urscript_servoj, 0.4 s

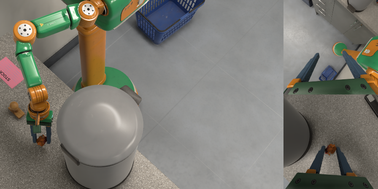R joints 74 115 -91 91 -94 57 30, 218 -555 60, 21 -27 -94, -77 -64 1, 37. L joints 160 36 -131 66 -32 107 -20, 335 188 368, 10 -27 -96, -72 -68 12, 80. Torso joints 857. Camera 694 -752 1472, -22 37 -90, 74 67 10
servoj([1.2999, 2.0158, -1.5810, 1.5963, -1.6436, 1.0023, 0.5186]) # right
rq_move(136) # right
servoj([2.7918, 0.6276, -2.2943, 1.1434, -0.5577, 1.8762, -0.3450]) # left
rq_move(0) # left
set_torso([0.857])

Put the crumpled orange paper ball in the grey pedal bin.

servoj([1.3967, 2.2188, -1.2806, 1.7987, -1.4786, 1.2965, 0.4046]) # right
rq_move(140) # right
servoj([2.7907, 0.6270, -2.2941, 1.1429, -0.5575, 1.8751, -0.3451]) # left
